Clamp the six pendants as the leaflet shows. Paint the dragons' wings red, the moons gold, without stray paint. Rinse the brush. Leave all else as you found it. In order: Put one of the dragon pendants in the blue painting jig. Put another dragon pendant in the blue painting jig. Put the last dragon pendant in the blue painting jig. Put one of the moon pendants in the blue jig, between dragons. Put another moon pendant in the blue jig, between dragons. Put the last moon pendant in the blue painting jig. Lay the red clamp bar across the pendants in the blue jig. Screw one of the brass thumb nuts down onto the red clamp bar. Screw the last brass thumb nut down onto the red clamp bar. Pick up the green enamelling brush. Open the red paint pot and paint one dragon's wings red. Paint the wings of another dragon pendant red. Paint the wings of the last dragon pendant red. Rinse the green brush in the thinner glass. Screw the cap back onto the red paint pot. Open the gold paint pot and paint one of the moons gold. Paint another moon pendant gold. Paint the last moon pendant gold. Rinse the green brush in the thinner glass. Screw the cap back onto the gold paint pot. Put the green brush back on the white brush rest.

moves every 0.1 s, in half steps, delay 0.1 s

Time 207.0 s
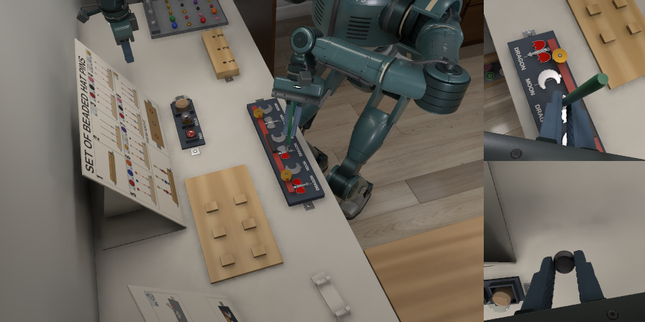C551 R415683502500600500464500593024e459635561 L523687426483581445405500530007e592638410

L487502496
L479502493
L477502493
hold
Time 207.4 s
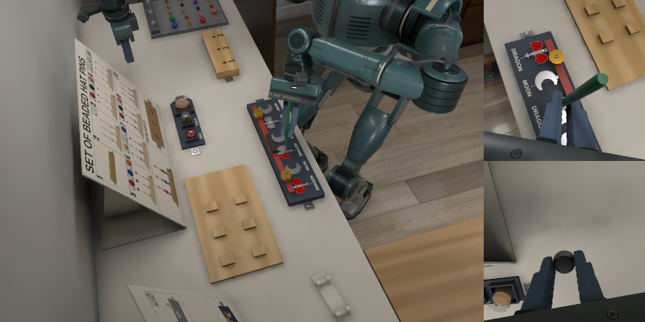C551 R415683502500600500464500593024e459635561 L521687425484582445404501530007e590638411

L495500496
L500488500
L503478503
L501482517
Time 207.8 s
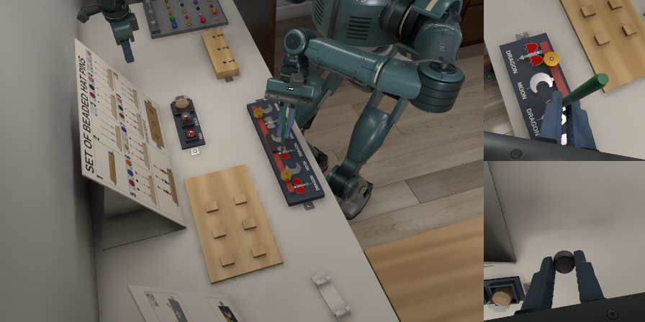C551 R415683502500600501464500593024e459636561 L519686424483582445405501530007e590638411

L497496529e482486511
L495508524e484484510
L499514510e494490505
L499514502e497498501
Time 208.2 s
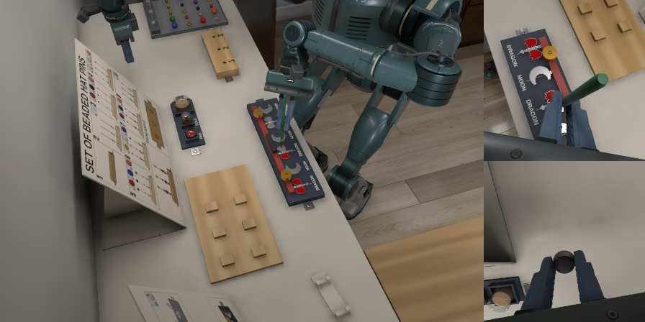C551 R415683502500600500464500593024e459636561 L519684428483582445404500530007e587635413

L500510500
L500506500
hold
hold
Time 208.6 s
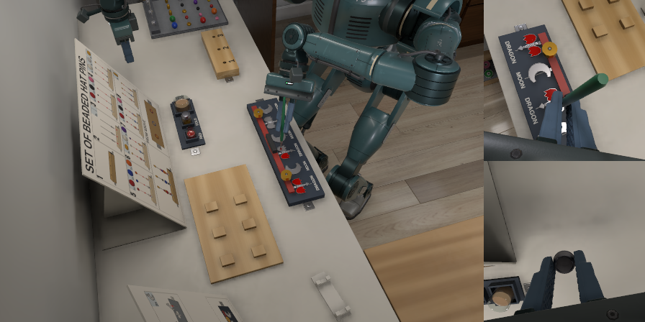C551 R415683502500600500464500593024e459635561 L519687429483582445405500530007e587635413

L497502495
L494502492
L491502495
L491502501
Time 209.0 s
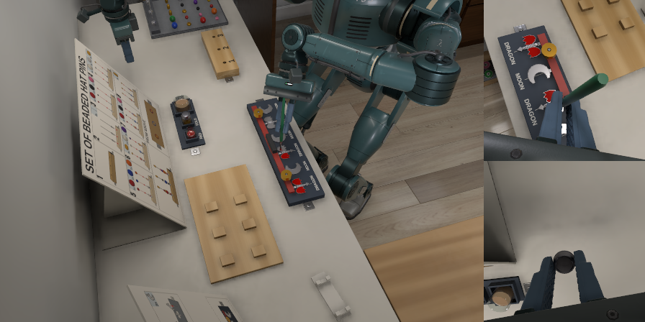C551 R415683502500600500464500593024e459636561 L519687428483582445405500530007e587635413

L496502499
L503502497
L511502497
L516502501
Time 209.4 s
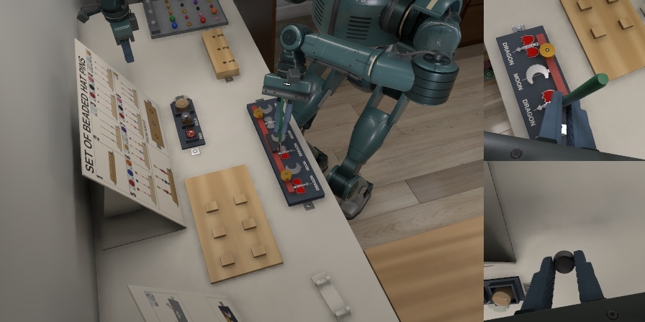C551 R415683502500600500464500593024e459636561 L518687428483582445405500530007e587635413

L520502504
L520502504
L514502502
hold
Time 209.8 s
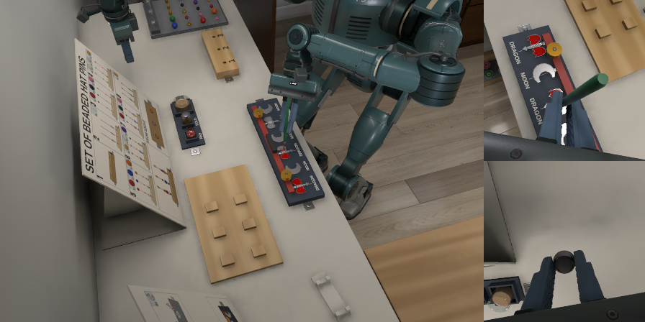C551 R415683502500600500464500593024e459636561 L521687428483582445405500530007e589635412

L499502504
L494502505
L499502502
L505502497
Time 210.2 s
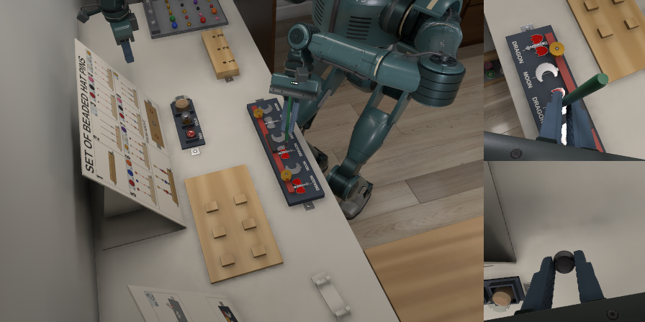C551 R415683502500600500464500593024e459636561 L522687429483581444404501530007e589635412

hold
L503502499
L497502501
L495502503
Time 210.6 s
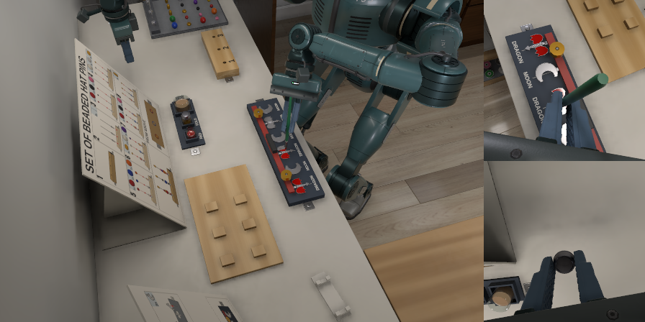C551 R415683502500600500464500593024e459636561 L522687429482582445405500530007e590635412

L497502501
L503502499
hold
hold
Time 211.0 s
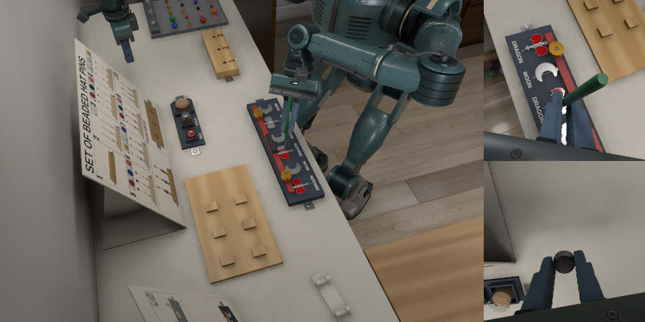C551 R415683502500600500464500593024e459636561 L522687429483582445405500530007e589635412

L494502498
L487502496
L478502495
L476502495
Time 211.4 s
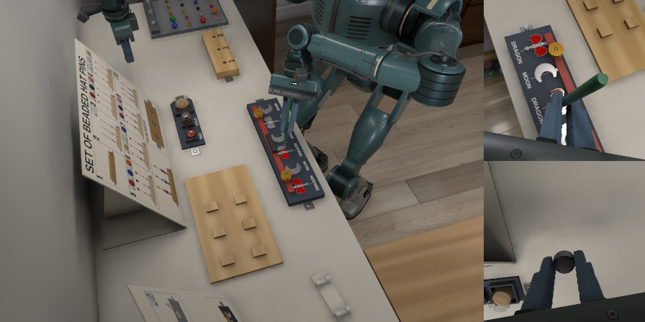C551 R415683502500600500464500593024e459636561 L521687428484582445404501530007e589635412

L484502497
L494500500
L500488500
L504478499
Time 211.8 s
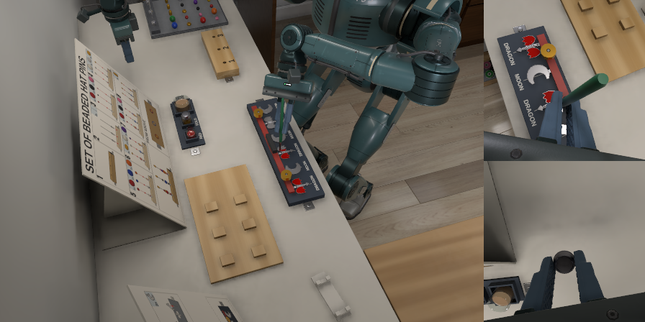C551 R415683502500600500464500593024e459636561 L518687428484582445404501530007e587635413

L504480501
hold
L500500500
hold
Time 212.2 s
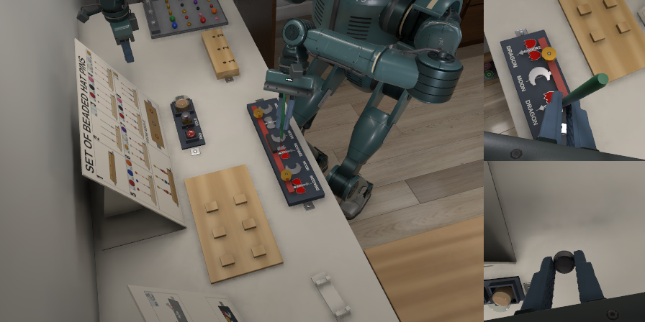C551 R415683502500600500464500593024e459636561 L519683428483582445405500530007e588634413

hold
hold
L500478500
L493456502500504500500
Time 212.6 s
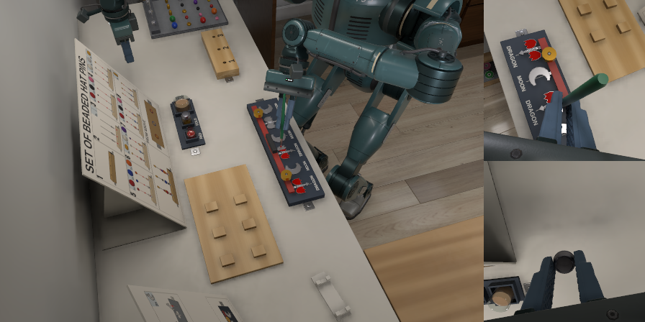C551 R415683502500600500464500593024e459636561 L519683428483582445405500530007e588634413

L461458511500520500500
L423474520500540500500
L397490527500554500500
L388496530499560502500
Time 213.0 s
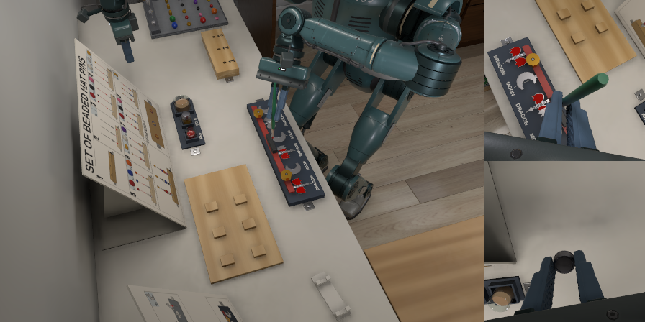C551 R415683502500600501464500593024e459636561 L511676430476582448410501543007e585631415

L385498531499560502500
L385500533499562502500
L385502533499562502500
L387500534499562502500
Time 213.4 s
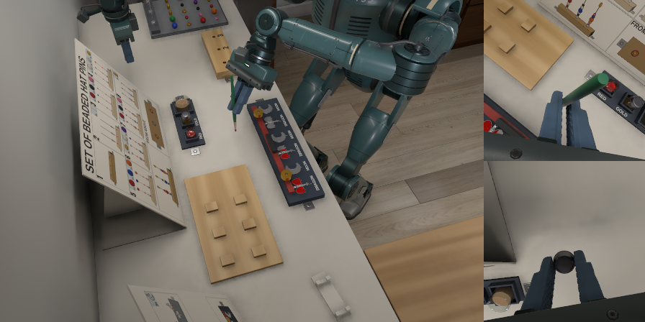C551 R415683502500600501464500593024e459635561 L487676436456582464436500577007e576634419

L389500534501560503500
L396506532501556503500
L430526522499540502500
L467544513499520502500
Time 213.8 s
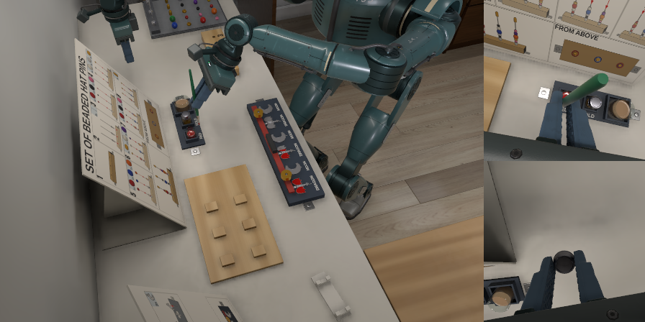C551 R415683502500600501464500593024e459635561 L464676443445582486474499597007e564639426

L491552503
L497550501
L500532500
hold
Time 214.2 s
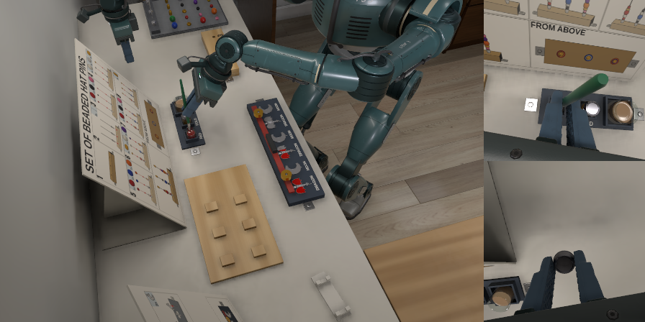C551 R415683502500600500464500593024e459636561 L459686445443582491483500599007e562645427

hold
L500498500
L500490500
L500482500
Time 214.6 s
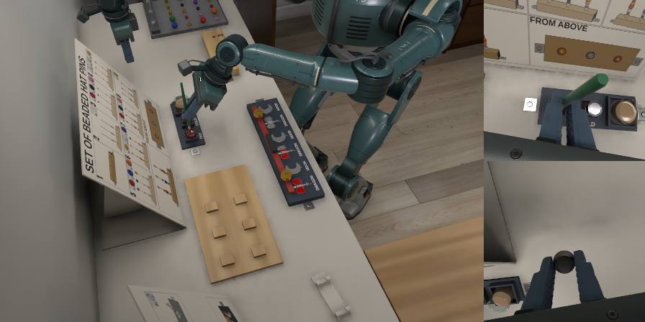C551 R415683502500600500464500593024e459636561 L459687444443582491483500599007e562646427

L500478500
L500478500
L500486500
hold
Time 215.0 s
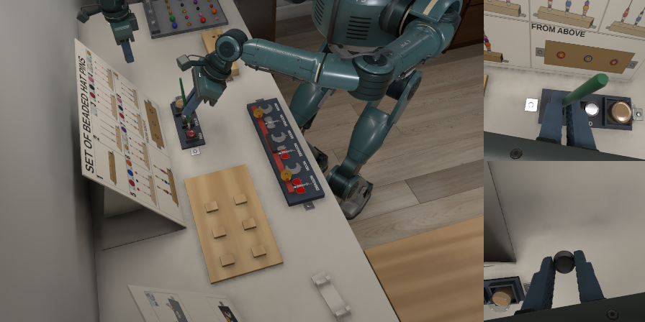C551 R415683502500600501464500593024e459636561 L459683444443582491483500599007e562644428

L500500500
hold
hold
hold
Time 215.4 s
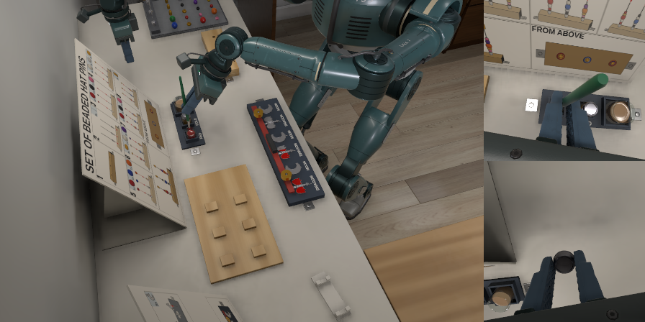C551 R415683502500600500464500593024e459636561 L459682444443582491483500599007e562643428

L503476499500498500500
L514454496500492500500
L551460484500474500500
L590484474500452500500
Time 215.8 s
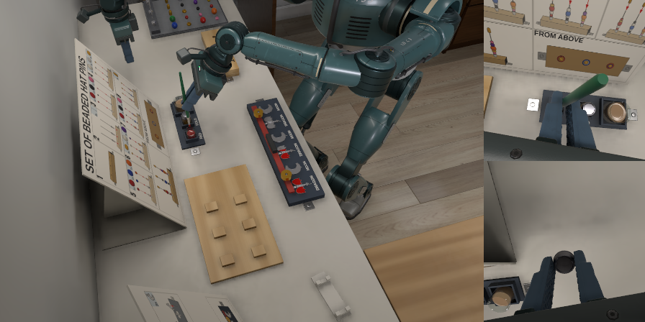C551 R415683502500600500464500593024e459636561 L460678444443582489481500598007e563641428

L611498467500440500500
L615500469501438498500
L617500467501438498500
L619500468501438498500
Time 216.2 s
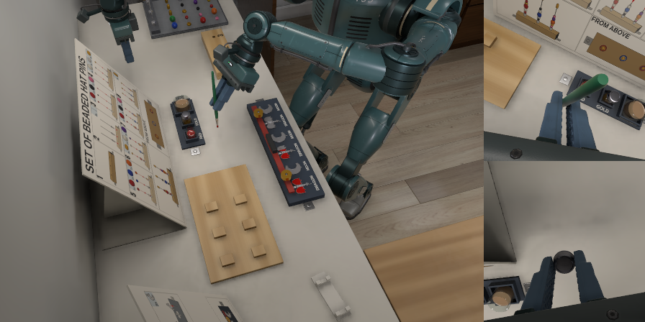C551 R415683502500600500464500593024e459636561 L482675438451581468445499583007e574634420

L621502469501436498500
L618504470501438498500
L610512471501442498500
L595526477501450498500
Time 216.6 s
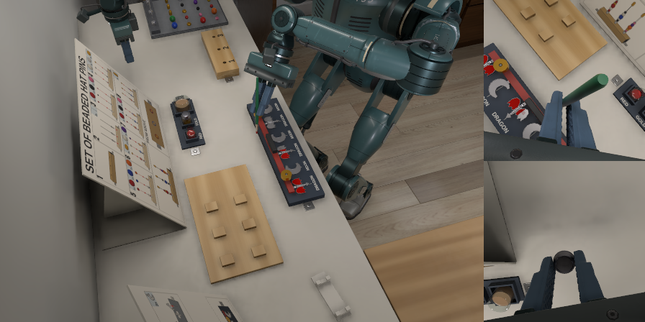C551 R415683502500600500464500593024e459636561 L507676432470582451414499551007e584631416

L559544487499468497500
L523554494
L502544501
L499526502
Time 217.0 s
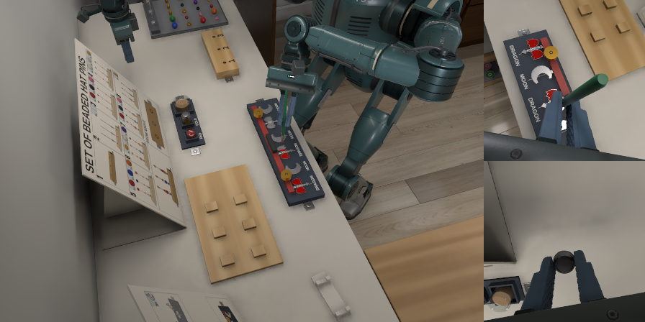C551 R415683502500600500464500593024e459636561 L520683429483582445404500530007e588633413

hold
hold
L500502500502500501500
hold
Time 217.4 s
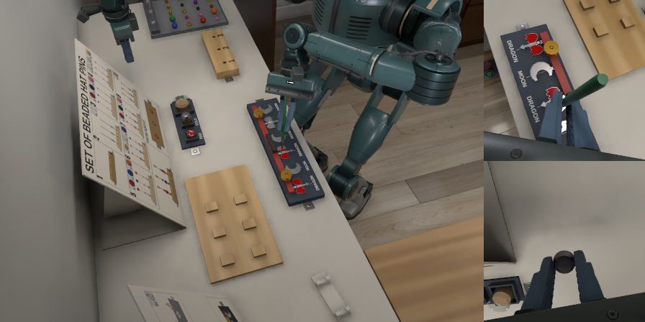C551 R415683502500600500464500593024e459635561 L520686429483581445404500530007e587635413

L497502501
L492502506
L486502510
L487502508
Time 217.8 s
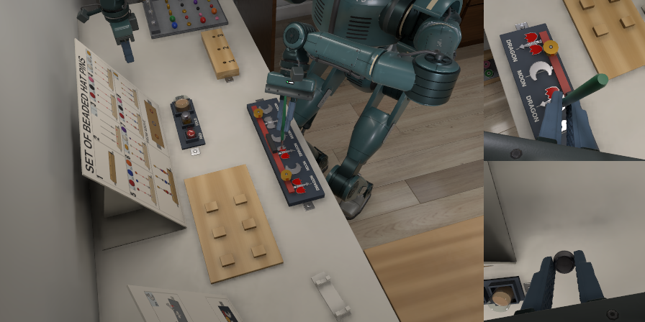C551 R415683502500600500464500593024e459636561 L519686430483582445404500529007e586635413

L489502501
L492502491
L494502486
L500502487
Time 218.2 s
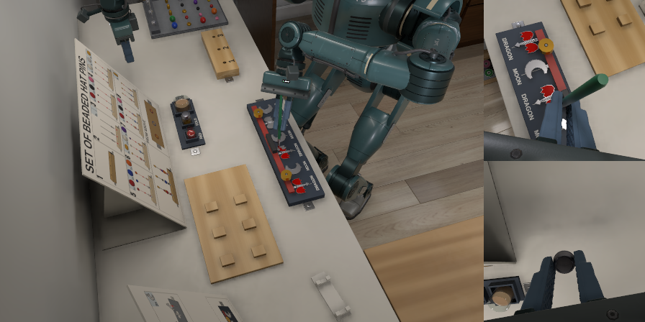C551 R415683502500600500464500593024e459636561 L517686430484582445404501529007e585635414

L502502492
L511502499
L519502506
L522502509
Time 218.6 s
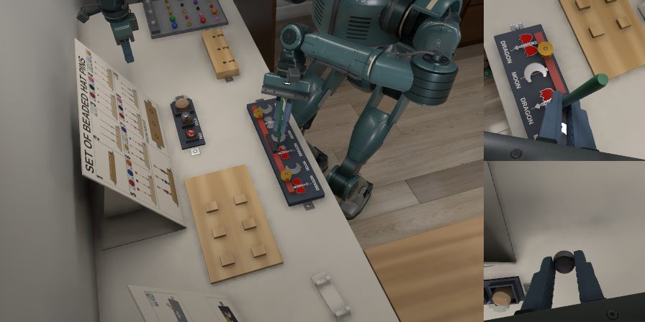C551 R415683502500600500464500593024e459636561 L518686429482582445405499530007e586635413

L522502509
L517502505501500498500
hold
L499502497
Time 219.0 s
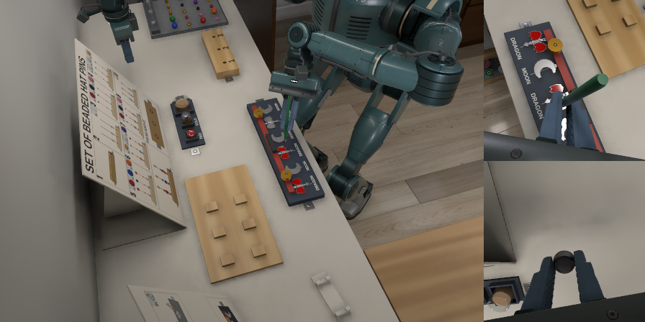C551 R415683502500600500464500593024e459636561 L522686430482582445405499530007e588635412

L494502494
L489502496
L487502502
L495502509
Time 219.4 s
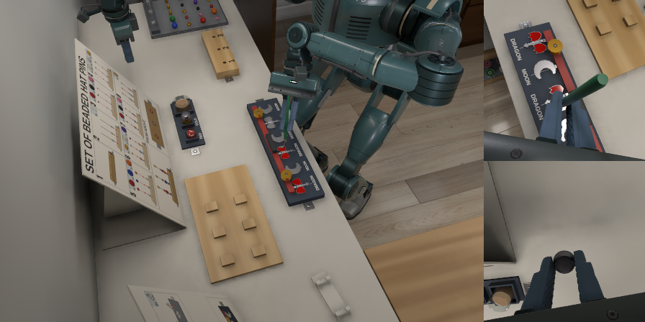C551 R415683502500600500464500593024e459636561 L521686430483582445404500530007e588635413

L504502514
L507502511
hold
L499502497
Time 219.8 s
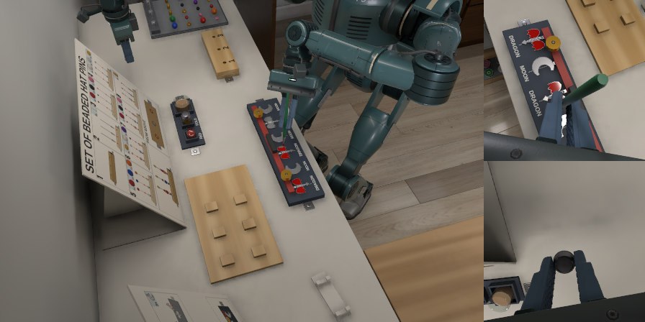C551 R415683502500600500464500593024e459636561 L521686432482581445405500530007e587635413

L498502493
L499502497
L503502503
L503502505
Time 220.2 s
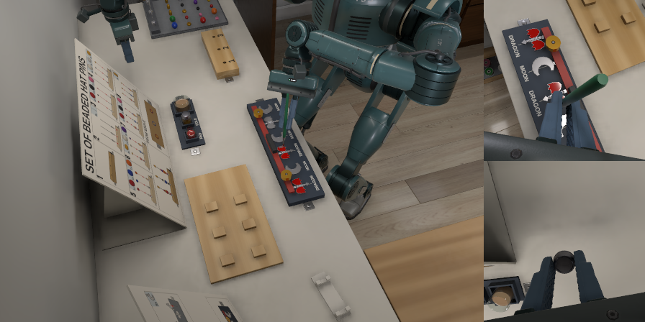C551 R415683502500600500464500593024e459636561 L521686431483582445405500530007e587635413

hold
L499502497
L495502494
L499502497
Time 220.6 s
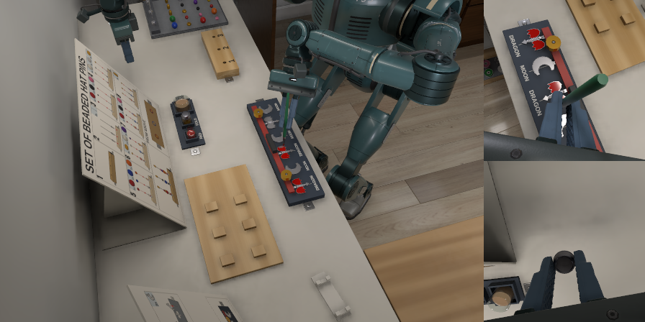C551 R415683502500600500464500593024e459636561 L521686432482581445405500530007e587635413

L503502503
hold
L501502503
L492502500
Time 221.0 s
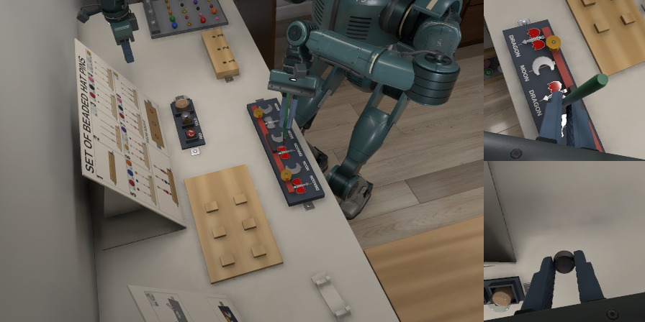C551 R415683502500600500464500593024e459636561 L521686432482581445405500530007e587635413

L485502495
L478502491
L479502487
L486502491
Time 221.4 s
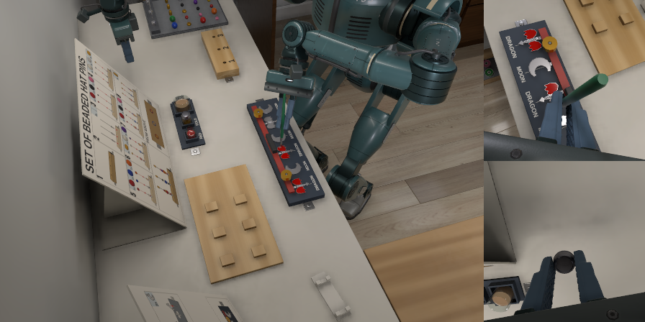C551 R415683502500600500464500593024e459636561 L519686431483582445405500530007e585635414

L495500496
L502488501
L506478502
L506480502
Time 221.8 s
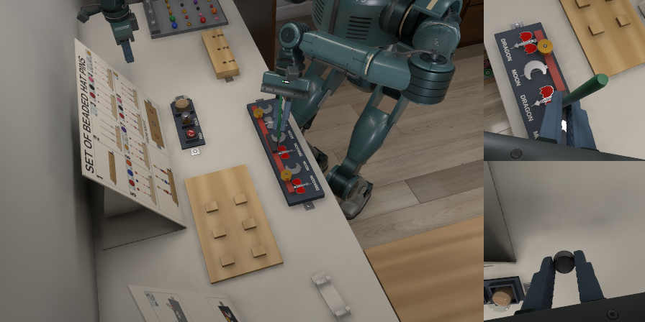C551 R415683502500600501464500593024e459636561 L517686430483582445405500530007e585635414

hold
hold
hold
L500478500
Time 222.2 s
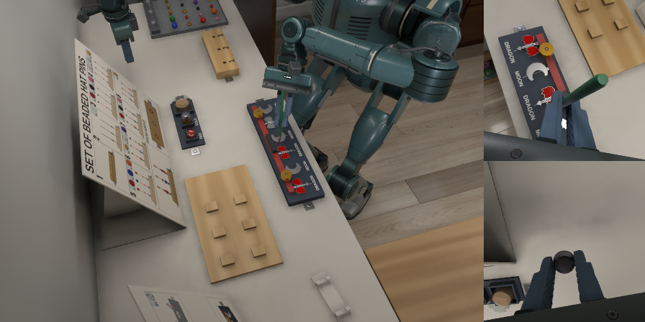C551 R415683502500600500464500593024e459636561 L518683430483582445405500530007e586634414

L493458502500504500500
L460460508500520500500
L423476518498540499500
L398490525498554499500
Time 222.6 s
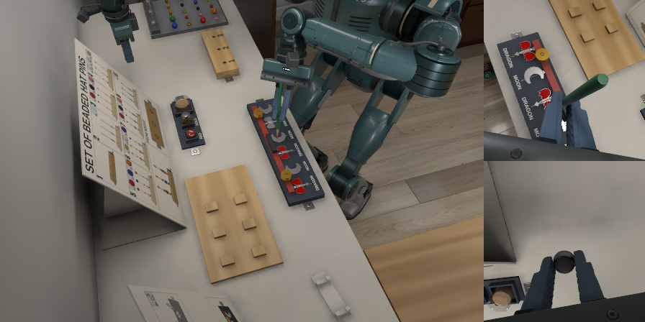C551 R415683502500600500464500593024e459635561 L515677431480582446406500535007e585631415

L389496526499560502500
L385498527501562503500
L385498527499562502500
L386500529499562502500
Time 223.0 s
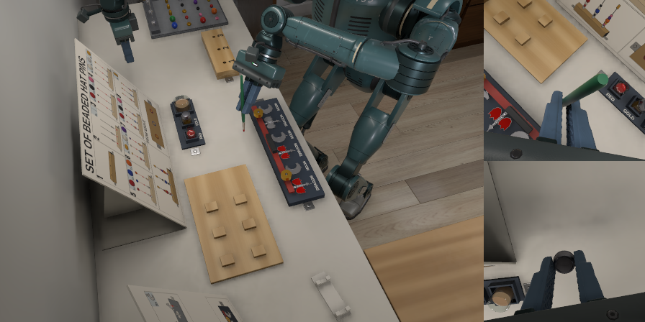C551 R415683502500600501464500593024e459635561 L492676436460582459428500570007e577633419

L388500530499562502500
L390502531499562502500
L399508529499556502500
L433526519499538502500
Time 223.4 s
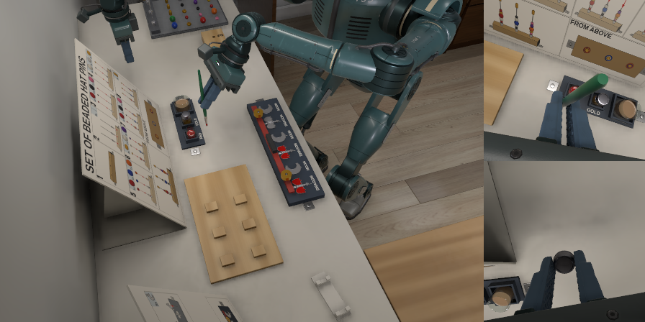C551 R415683502500600501464500593024e459635561 L468676442446582480466500594007e567638424

L470544509499518502500
L491552501
L497548501
L500530500
